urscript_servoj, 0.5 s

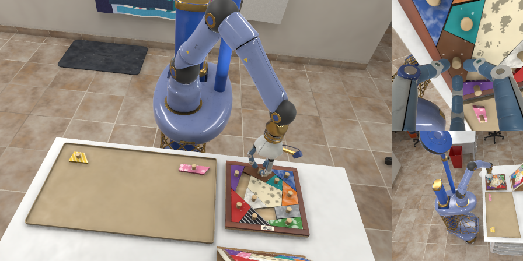R joints -35 25 11 106 -8 51 99, 385 300 965, 1 -2 -100, 66 -75 3, 23, tips 0 -22 146, 17 9 146, -15 9 146. Torso joints 546. Base. Camera 1047 68 1788, -70 0 -72, -8 99 7
servoj([-0.6065, 0.4363, 0.1911, 1.8426, -0.1366, 0.8817, 1.7236])
rq_move(214)
set_thumb([0.000, -0.022, 0.146])
set_index([0.017, 0.009, 0.146])
set_middle([-0.015, 0.009, 0.146])
set_torso([0.546])
set_base([0.000, 0.000, 0.0000])

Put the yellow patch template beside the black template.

servoj([-0.4676, 0.1376, 0.1239, 2.1984, -0.1158, 0.4362, 1.6644])
rq_move(191)
set_thumb([0.000, -0.026, 0.146])
set_index([0.022, 0.013, 0.146])
set_middle([-0.022, 0.013, 0.146])
set_base([0.000, 0.000, -0.0001])
